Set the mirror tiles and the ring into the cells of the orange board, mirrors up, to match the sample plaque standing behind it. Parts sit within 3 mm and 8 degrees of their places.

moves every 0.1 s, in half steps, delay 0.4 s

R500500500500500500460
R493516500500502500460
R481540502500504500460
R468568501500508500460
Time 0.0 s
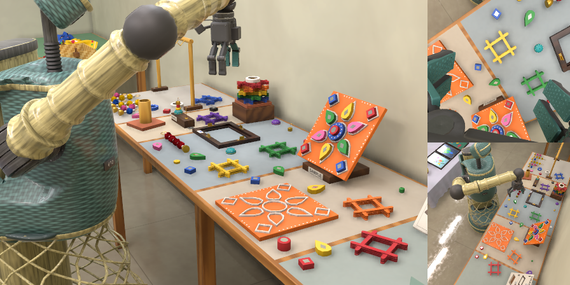C520 R507593660500600500534500594112e467547548

R458592501500512500461
R453604500500512500500
R451606502500512500500
R451606502501512502500
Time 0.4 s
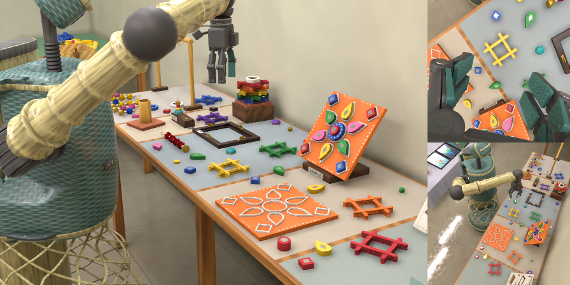C520 R504599660500600500536500593072e467548547

R451608502501512502500
R451606502500514500500
R451606502500512500500
R452600503501512502500
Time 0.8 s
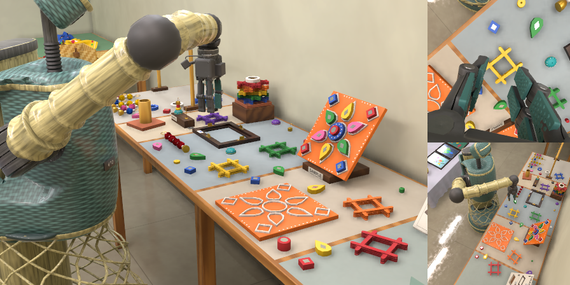C520 R494622661501600500545500589040e469552544

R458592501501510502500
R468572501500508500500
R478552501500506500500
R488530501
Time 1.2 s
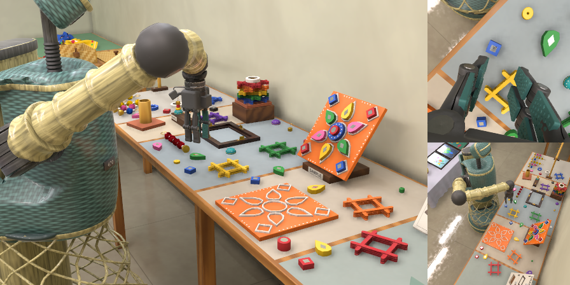C520 R483646661500600500553500585040e473557545

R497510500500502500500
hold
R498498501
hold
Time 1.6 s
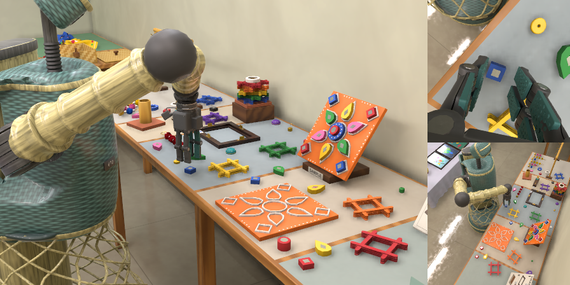C520 R477661661500600500558500581040e477561549

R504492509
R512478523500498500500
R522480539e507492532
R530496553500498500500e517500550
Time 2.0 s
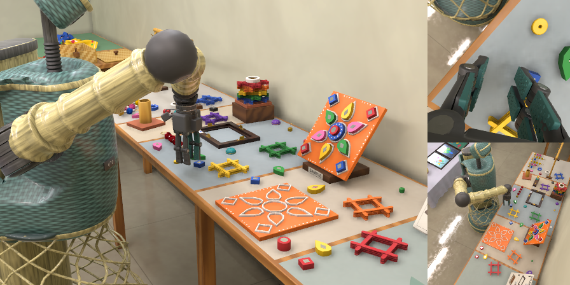C520 R477661661500600500559500581040e477561550

R526510551
R517520532500498500500
R508516514
R501508504
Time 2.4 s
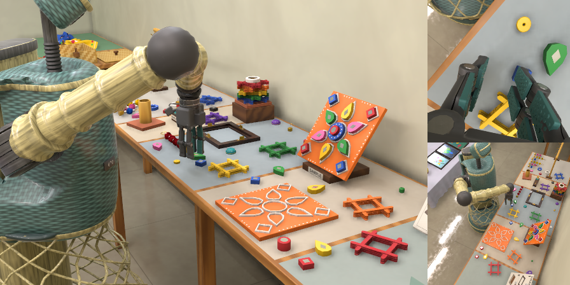C520 R480658667500600500558500582040e478560553

hold
hold
R503500500
R511504502500506500500
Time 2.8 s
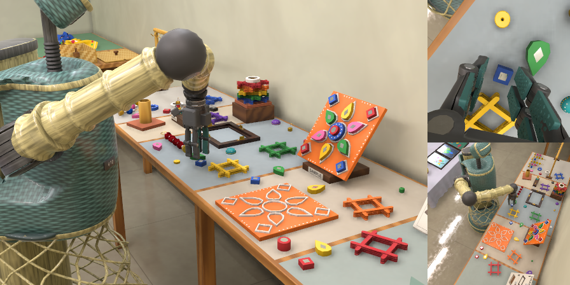C520 R483661673500600500557501582040e482562562

R516510505500510500500
R512518506500508500500
R505526504
R501528502
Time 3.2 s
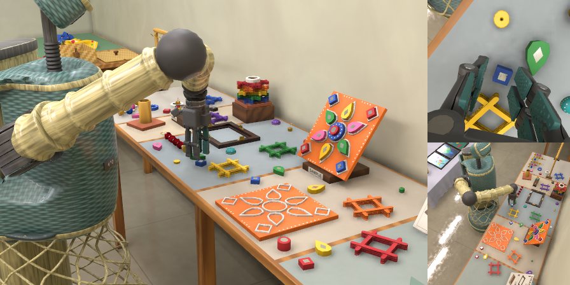C520 R484662674500600500557500582040e482562562

R500524500
R499512498
hold
R500500500
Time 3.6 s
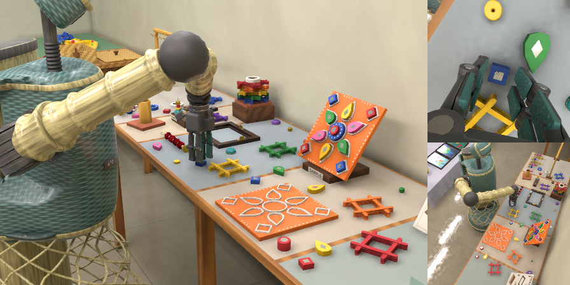C520 R486666674500600500561500579040e483564563

hold
R500500500500500500480
hold
hold
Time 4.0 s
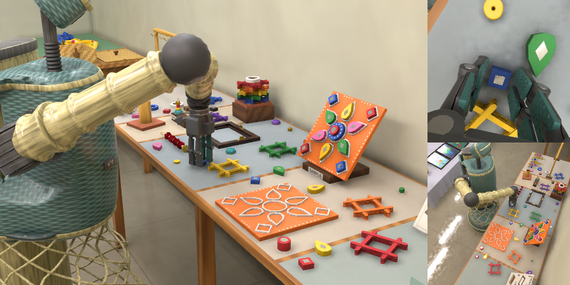C520 R486669674500600500561500579040e484565564

hold
R501496502
R500480500500500500492
R502462496
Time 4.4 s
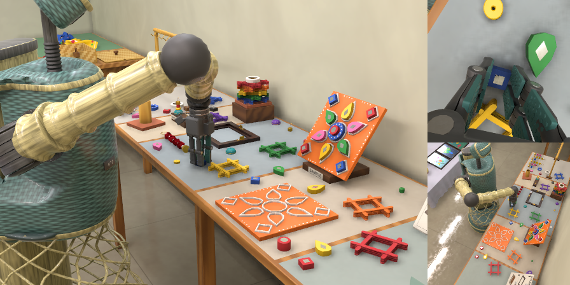C520 R486669674500600500561500579026e484565564

R509448476500496500500
R520444450500494500500
R533458418500492500500
R539476396500490500500
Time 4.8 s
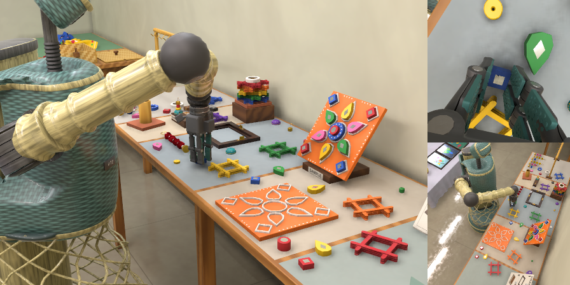C520 R486666674500600500561500579026e483565563

R544488385500490500500
R544492385498490501500
R545494384498490501500
R546496385497492500500
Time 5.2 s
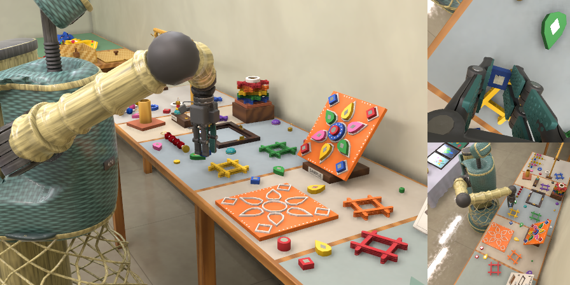C520 R491656661500600500557500582026e478562550

R545498384499492498500
R545498386499490498500
R546500385497490500500
R546502385497490500500
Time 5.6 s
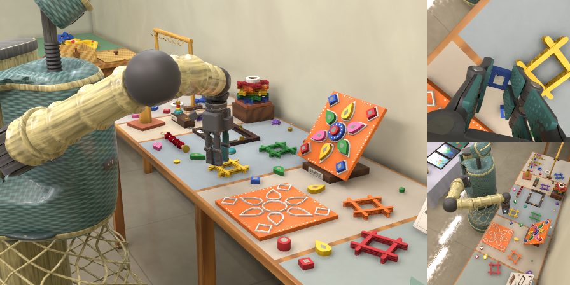C520 R501654635500600501551500586026e469567526

R546504385498490501500
R545504384500490500500
R545506386499490498500
R543506388497490500500
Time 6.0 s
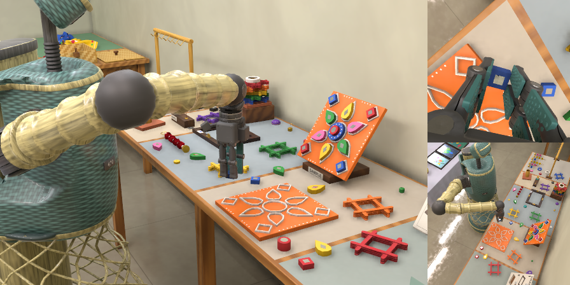C520 R511654610500600500544500590026e458573507

R542508393497492500500
R541510402499492498500
R533512420499492498500
R526516438
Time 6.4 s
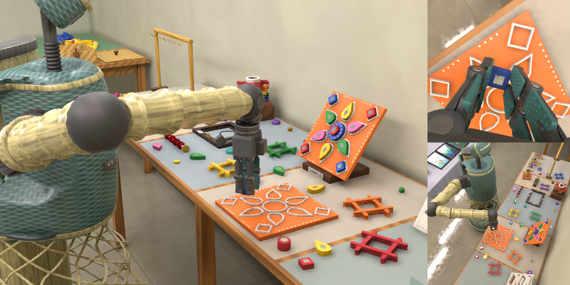C520 R521655584500600501537499593026e447579493

R517518460497496500500
R509516478
R504508492
hold
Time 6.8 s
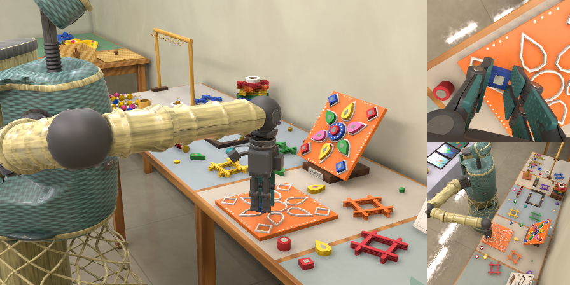C520 R528657564500600501532500595026e440585486

hold
hold
hold
hold
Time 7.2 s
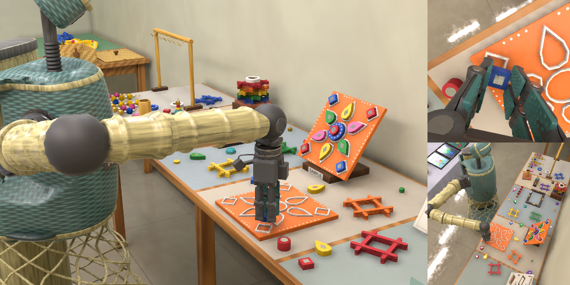C520 R530660559500600500530500595026e439587484

R501498504
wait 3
R490504490502502499500
R482508483500504500500
R488514487500502500500
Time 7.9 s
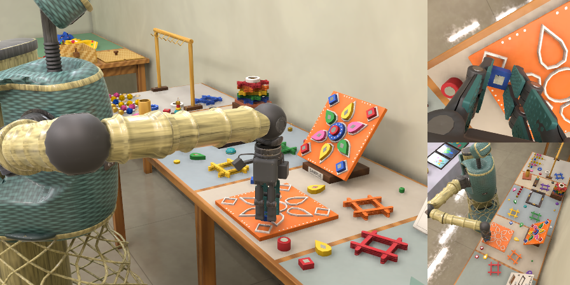C520 R530660560500600500530501595026e439587485

R496520495
R500524500
R498518501
R498510501
